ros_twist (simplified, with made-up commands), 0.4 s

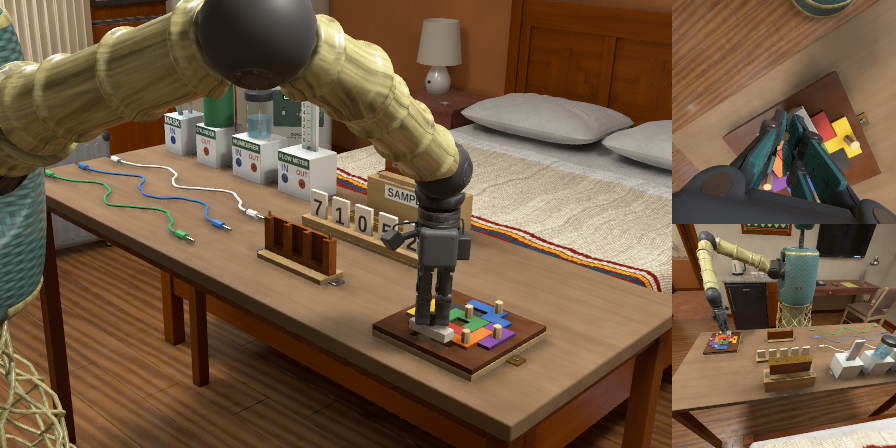R 623 -531 70, -1 0 -100, 61 79 -1, 8. Camera -189 -1414 665, 54 76 -36, 82 -57 1

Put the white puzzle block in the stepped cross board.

twist: {linear: {x: 0.002, y: 0.000, z: -0.011}, angular: {x: 0.00, y: 0.00, z: 0.00}}
gripper: {position: 0.000}
